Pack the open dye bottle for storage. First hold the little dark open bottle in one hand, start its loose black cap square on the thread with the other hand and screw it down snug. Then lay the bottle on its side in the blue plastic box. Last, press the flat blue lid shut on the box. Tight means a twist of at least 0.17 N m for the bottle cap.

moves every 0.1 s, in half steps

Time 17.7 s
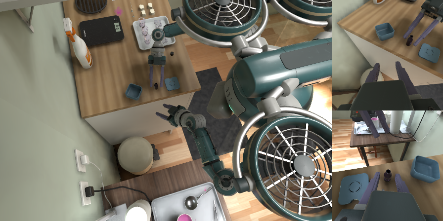C569 R499731368498561421400501503038e554682423 L505723335448571547564495577040e558676256

R505480532e512500507
R514470558506496501500e517476523 L499500513500502500500
R524466580514490503500e519454536 L499502534501504503500
R533470594523482508500e519440540 L500502553503504504500
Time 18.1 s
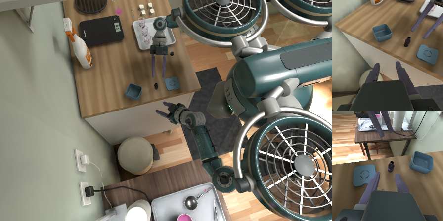C569 R503725381499566425400499500038e557678427 L505723339449571549565495576040e557676258

R540480598534472512500 L502504563502506505500
R543488592544464515500 L503504565501508507500
R540494584548460517500 L503504564502510508500
R540500577549458516500 L503508564502510508500
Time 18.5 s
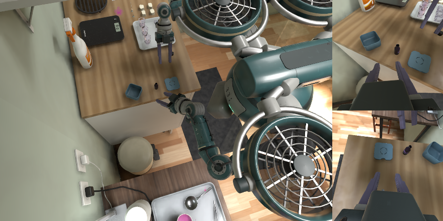C569 R510723397506584446403492477038e561665434 L505724351448568552569497572040e555679267

R535502572547460515500 L502512563502510508500
R532504570548460517500 L497516558502508508500
R528506568548462517500 L494518544502506505500
R526510560546464516500 L493514528501504503500
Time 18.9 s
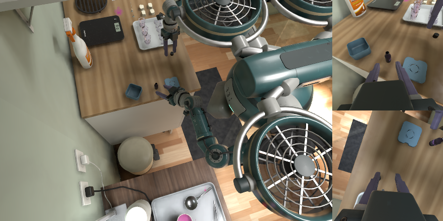C569 R517724413505598482416494446038e568666435 L504727363448565556573500568040e555682277

R520516550541468513500
R514516533529476509500
R506508517
R502502505
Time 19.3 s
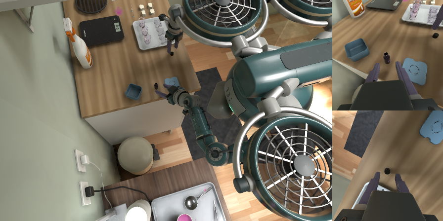C569 R520726419500600499424500435038e573668435 L504728364448565556574500568040e555682278

hold
hold
R500512500502500501500 L492510507
R500524500 L485518515
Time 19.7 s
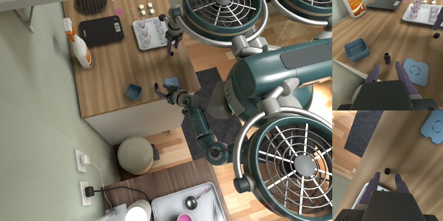C569 R520728419500600500424500435038e573668435 L503729365448565556574500568040e555682279

R502530501 L482520520502500501500
R502530501 L483520518
R502528501 L483520518
R502526501 L484518516
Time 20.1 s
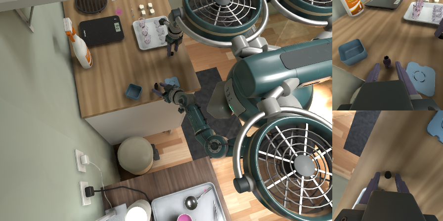C569 R520733419500600500424500435038e573669435 L500732368448564557574500568040e555683285

R500516500 L490510510
L496504503
hold
R500500500500500500462 L501500498499498502460
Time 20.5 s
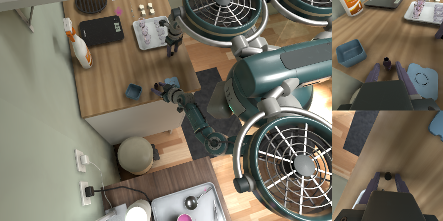C569 R520735419500600500424500435038e573669435 L499734369448564557574500568040e555683287

L500500500
L500500500500500500500
hold
hold
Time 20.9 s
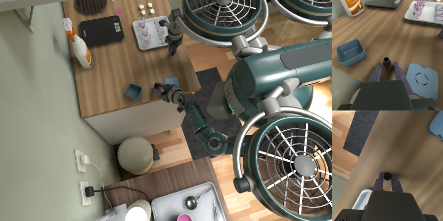C569 R520735419500600500424500435019e573669435 L499734369448564556573500568031e555683287

hold
hold
hold
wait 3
Re504520493
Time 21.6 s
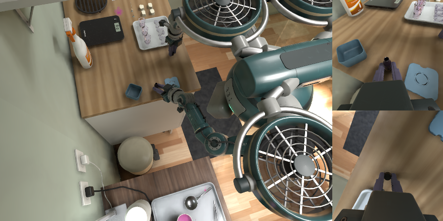C569 R520735419500600500424500435017e573669435 L499734369448564556573500568017e555683287

Re506538485
Re506546481
Re504546480
R500500500e501544478
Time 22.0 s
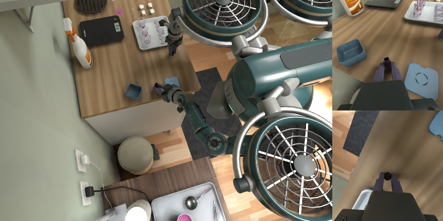C569 R520735419500600500424500435017e574677431 L499734369448564556573500568017e555683287

R499492497e499532481
R496468491e489498499 L500496500
R489446478502494501500e477474512 L499492502
R481434455500480500500 L499490502
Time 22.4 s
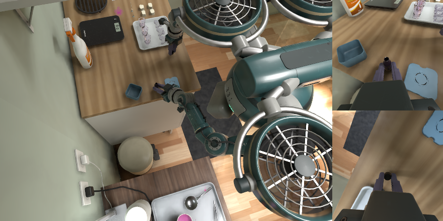C569 R519729417500600501425500434017e572679431 L499733369448564556573500568017e555683287

R474434435498468499500 L500490500
R471444429498460499500 L499490497
R471456429498460499500 L498492499
R475468434498462499500 L500492500
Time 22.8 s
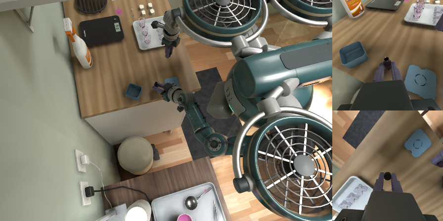C569 R514718403500600501444501417017e560668432 L499731369448564556573500568017e555682286

R477476443498468499500 L502494501
R477482446497470501500 L502494501
R477484443497468501500 L500494500e494490499
R473484430498460499500e439530450 L500492500
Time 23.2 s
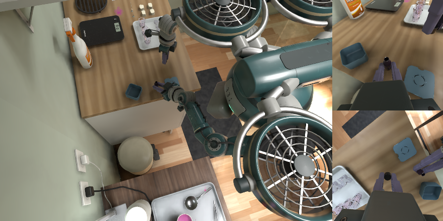C569 R509713392500600501464501407017e549668427 L499730369448564556573500568017e554681286

R464484412498450499500e427516439 L500492500
R461488405499444502500e427500434 L500494500
R464498409499446502500e437490440 L500494500
R472512432499460502500e458490456 L500494500
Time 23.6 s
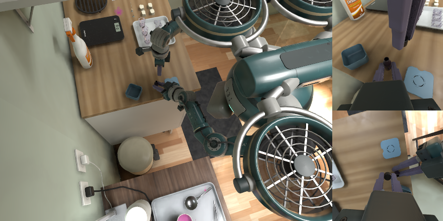C569 R502711374501600501500501400017e535670415 L499729369448564556573500568017e553680286

R481522455499478502500e478494474 L500494500
R492520477e491496491 L500496500
hold
R498502499
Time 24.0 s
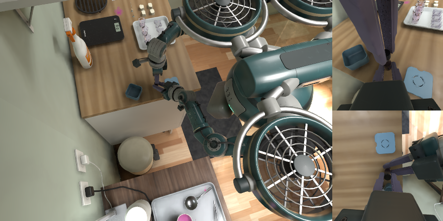C569 R500715368500600501510501401017e532669411 L499728369448564556573500568017e553680286

hold
hold
R500502500498500499500
R499506502
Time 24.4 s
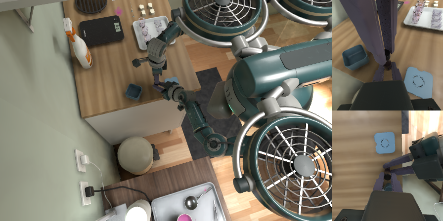C569 R499715368500600500510500401017e532669411 L499728369448564556573500568017e553680286

R499508502498500499500e502492508
R499508502498500499500e502490508
Re502492505
R500502500
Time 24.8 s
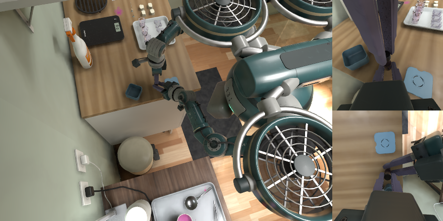C569 R499716369501600499510499401017e532668412 L499728369448564556573500568017e553680286

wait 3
R503500499
R503502499
R500506500
R500510500
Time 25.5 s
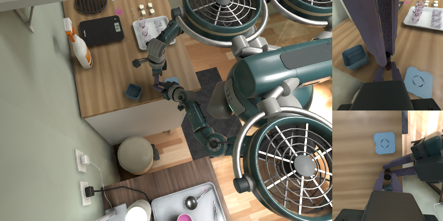C569 R499717368501600499510499401017e532668412 L499728369448564556573500568017e553680286

R500510500
R500510500
R500510500
R500510500
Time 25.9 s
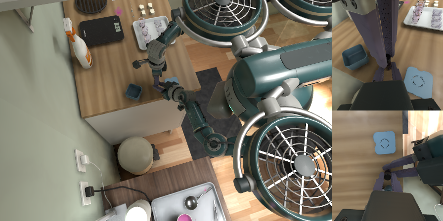C569 R499719368501600499510499401017e532668413 L499728369448564556573500568017e553680286

R500510500
R500510500
hold
R500500500 L500500500500500500500
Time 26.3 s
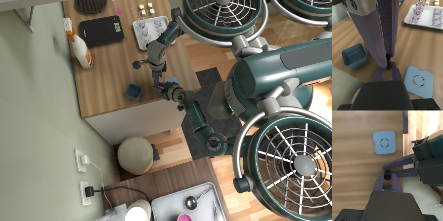C569 R499719368500600499510499401017e533669412 L499729369448565556573500568017e553680286

hold
R501500498
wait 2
L500500500
R500500500500512500500
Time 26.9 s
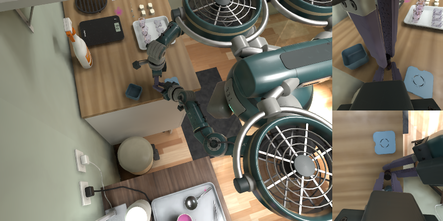C569 R499719368500600499510499401017e532669412 L499728369448565556573500568017e553680286

R500500500500538500500
R499500502500570500500
R499500502501596498500
R499500502501610498500
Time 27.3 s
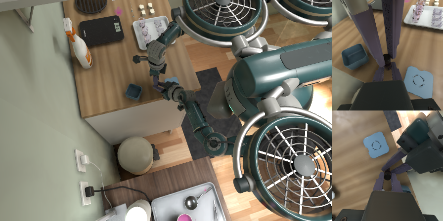C569 R499719368501600499468499405017e533669412 L499728369448565556573500568017e553680286

R499502502501616498500
R499502502500616500500
R498500503503616499500e501496503
R498500503503616499500
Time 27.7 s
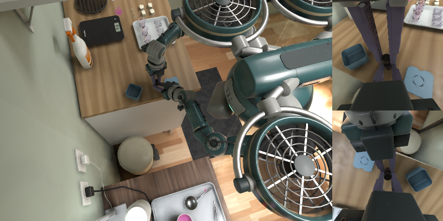C569 R499719368501600499409500459017e533671412 L499728369448565556573500568017e553680286

R500500504501616498500
R500502504500618500500
R501502503503618499500e501498503
R500502504503618499500
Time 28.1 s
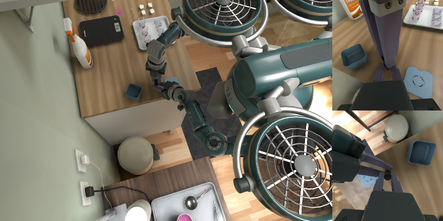C569 R499720369501600498407501538017e533671412 L499729369448565556574500568017e553680286

R500500504503618499500
R503500504501616498500e502502501
R503502504501616498500
R503502504503618499500e500494504
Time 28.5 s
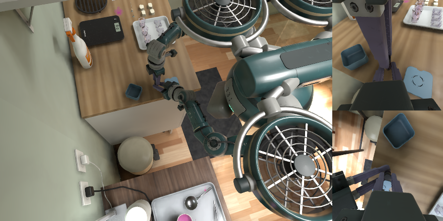C569 R499720369500600498455502589017e534671412 L499728370448564556574500568017e553680286

R503502504503618499500
R503500502501612498500
R503500502501602498500
R502502501501586498500e499494502
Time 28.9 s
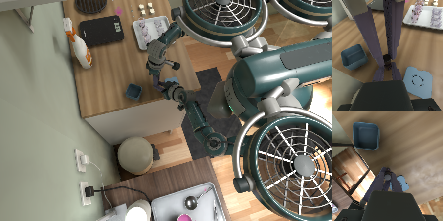C569 R500720369500600498540501592017e534672412 L499728370448564556574500568017e553680286

R502502501501572498500
R503502502501560498500
R504502500501550498500
R504500500501542498500
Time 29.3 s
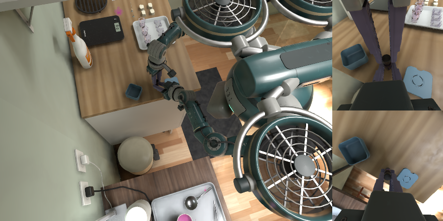C569 R500720369500600498576501565017e534671412 L499728369448564556574500568017e553680286

R502500501501534498500
R502500501501528498500
R502502501501524498500
R503502502501522498500e499496502
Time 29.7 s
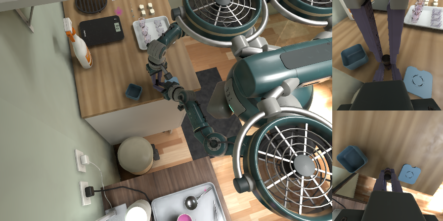C569 R500720369500600498588501547017e534672412 L499728369448564556574500568017e553680286

R503500502501520498500
R502500501501520498500
R503500499501520498500
R503500499501518498500
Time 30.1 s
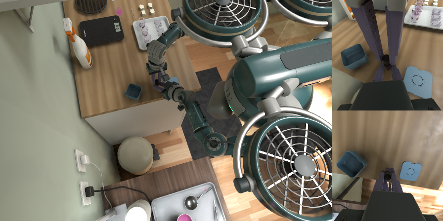C569 R500720369500600499594500534017e534672412 L499728369449565556574500567017e553680286

R502500501501512498500
R502500501501508498500
R502502501500508500500
R502502501500508500500
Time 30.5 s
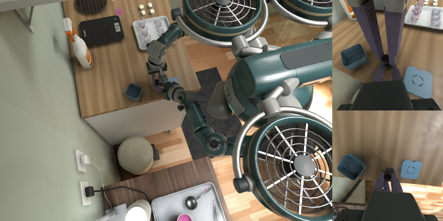C569 R500720369500600499596500528017e534672412 L499728369449564557574500567017e553680286

R500500500500500500500 L500500500500500500500
hold
hold
hold
hold
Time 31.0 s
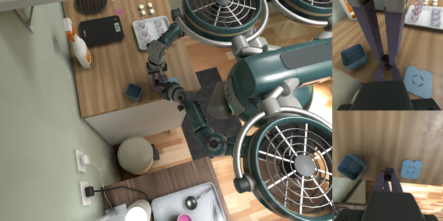C569 R500720369500600498596500527017e534672412 L499728369449564557574500567017e553680286

R500500500500500500513
hold
hold
hold
hold
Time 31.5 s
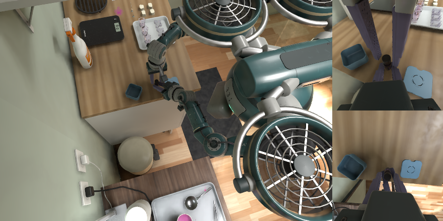C569 R500720369500600498596500527030e534672412 L499728369449565557574500567017e553680286

L500508500
L500522500
L500528500
L500524500500500500523
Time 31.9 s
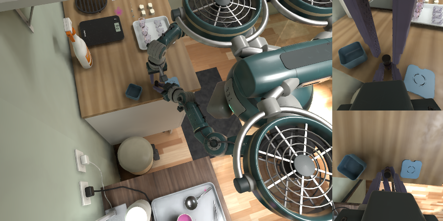C569 R500720369500600499596500527030e534672412 L499732369449564557574500567017e554681287

L500516500
L500508500
hold
hold
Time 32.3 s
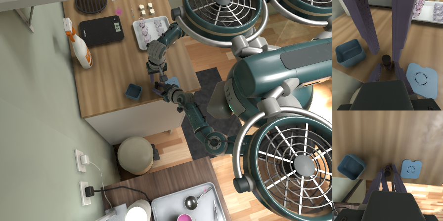C569 R500720369500600498596500527030e534672412 L499734369449564557574500567037e555682287

hold
R500500500500500500504
R501502503492502498500 L507490488
R501502507478504495508 L519474470
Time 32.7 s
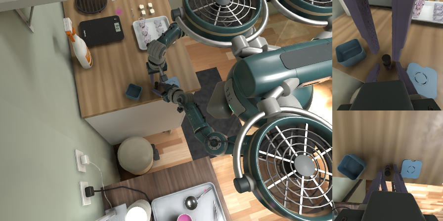C569 R500720369500600498596500527030e534672413 L499734369449565557574500567040e555682286

R500504509465508492500 L525462443501498498500
R500504509463508493504 L523458421498494495500
R500508509461508492500 L515462403496488491500
R500510509463508493500 L510472396496482486500e505472416
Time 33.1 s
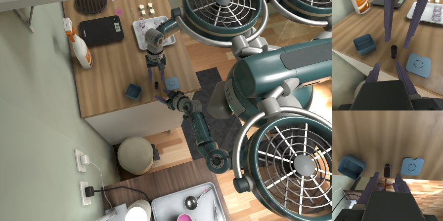C569 R500721370504597475597501523042e541670421 L504726356449566555572499569040e555680270

R498512508463508493500 L506482394495480484500
R498514508463508493500 L504488395495480484500
R500516509463508493500 L501494411496486486500
R499518511463508493500 L503498433498490492500
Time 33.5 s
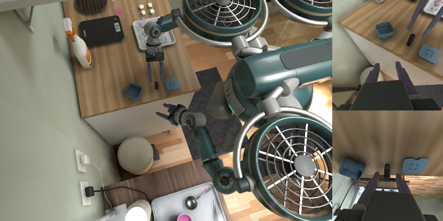C569 R500724372507585447599501516042e547671425 L505723333449573545561494579040e558675256

R499520511463508493500 L503498458
R500522509464508494500 L502500480499498497500
R499518506475506495500
R500508504488504498500
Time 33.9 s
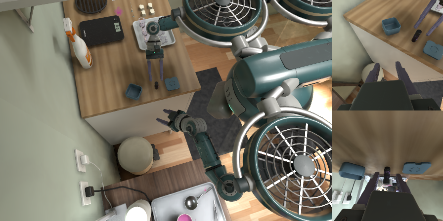C569 R499728374507569428599500510042e549675424 L505723328450575544559493580040e559674252

R500502500
hold
hold
R500512488
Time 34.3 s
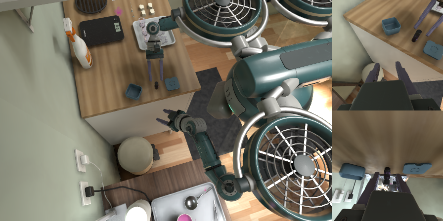C569 R499728374507568427600500510042e549675424 L505723328450575544559493580040e559674252

R502524476
R503530470
R504528472500498500500
R501518482
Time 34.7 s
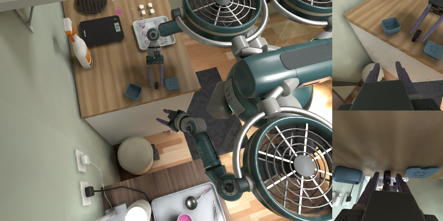C569 R500733369508568427599500510042e548679422 L505723328450575544559493580040e559674252

hold
hold
R500500500500500500460
R500500500500500500460
R500500500500500500460
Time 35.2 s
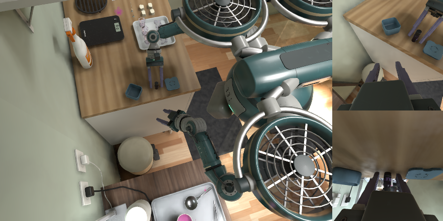C569 R500734368508568427599500511042e548679421 L505723328450575544559493580040e559674252

hold
R500500500500500500464
hold
hold
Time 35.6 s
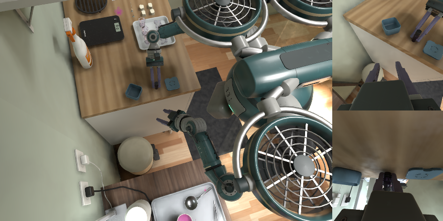C569 R500734368508568427599500511018e548679421 L505723328450575544559493580040e559674252

hold
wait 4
R493474496502500501500
R485448494507496504500
R473444492521486516500
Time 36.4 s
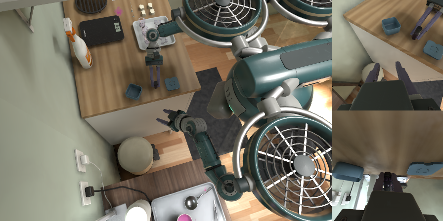C569 R498729368508570429599501511018e547677422 L505723328450575544559493580040e559674252

R465458492535476528500
R462472490542470535500
R461480492546468537500
R463486493546468537500
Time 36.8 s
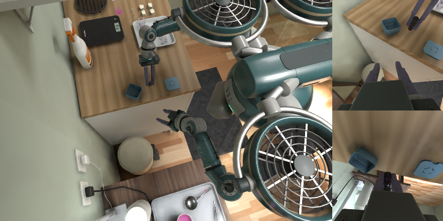C569 R491723366502588452593516533018e540673419 L505723328450575544559493580040e559674252

R460490494548468538500
R462492495546470537500
R460492494546468537500
R460494494546468537500
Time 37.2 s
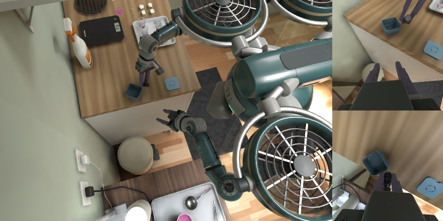C569 R483721365485597482577523559017e534672412 L505723328450575543559493580040e559674252

R460496494548468538500
R462498495548470538500
R462500495546468537500
R463500493546468537500
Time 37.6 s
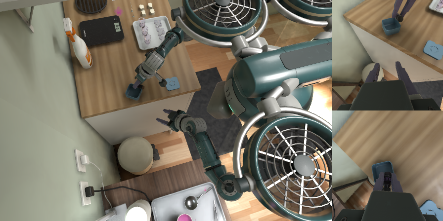C569 R475720364461592508556517581017e529673405 L505723328450575543559493580040e559674252

R465502492546470537500e490506474
R470510492541472534500
R475514495533476527500
R486512497519486515500
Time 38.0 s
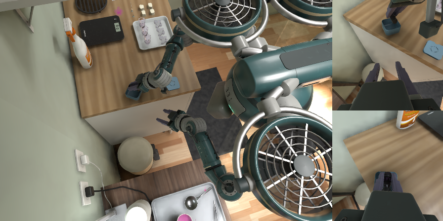C569 R469722362440577521538504592018e528675400 L505723328450575543559493580040e559674252

R495506497
R498500499502500501500
hold
R500500500
